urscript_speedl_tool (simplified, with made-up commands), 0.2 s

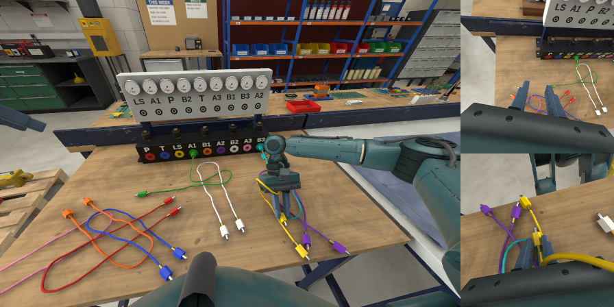R 158 436 249, 10 78 -62, -99 1 -15, 18. L -423 156 286, 7 83 55, 99 -1 -12, 32. Base. Camera 456, 0 63 78, 100 0 0

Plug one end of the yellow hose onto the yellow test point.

right: speedl(in_tool([0.036, 0.003, -0.048, 0.00, 0.00, 0.00]), a=5)
right: rq_move(254)
left: speedl(in_tool([0.000, 0.000, 0.000, 0.00, 0.00, 0.00]), a=5)
left: rq_move(180)
set_base([0.000, 0.000, 0.00])
